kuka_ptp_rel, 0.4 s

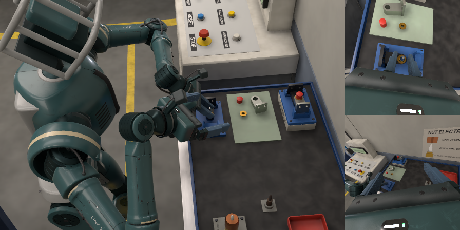R joints 65 56 -17 139 -106 85 39, 410 -175 353, 79 46 -40, 50 -87 -1, 110. L joints 59 37 -74 129 -150 94 76, 443 94 48, 63 -6 -78, -9 -100 0, 28. Torso joints 466. Base. Camera 334 -886 1173, -1 66 -75, 100 -6 -7

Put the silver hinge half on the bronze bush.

L: PTP_REL {A1 1.27, A2 -0.29, A3 1.27, A4 0.14, A5 1.93, A6 1.14, A7 -0.49}
